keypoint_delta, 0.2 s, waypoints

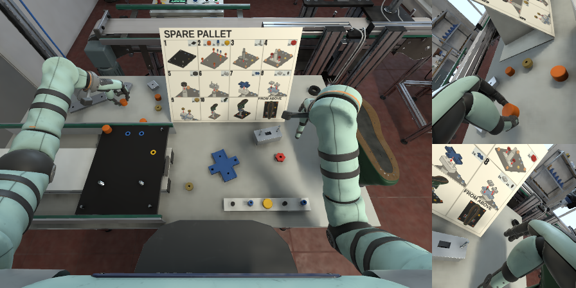R 251 466 336, 0 100 0, 34 0 94, 81, tips 13 -10 103, 18 89 104, 3 90 105. L -343 540 485, 0 100 1, -72 0 -70, 9, tips 13 -24 104, 13 -54 105, 6 -37 54. Base. Head 0 54. Camera 587, 0 87 49, 100 0 0

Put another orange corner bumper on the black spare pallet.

R500500500 L523465480505499507495499492t501488497i501511496m500500500 B500500500
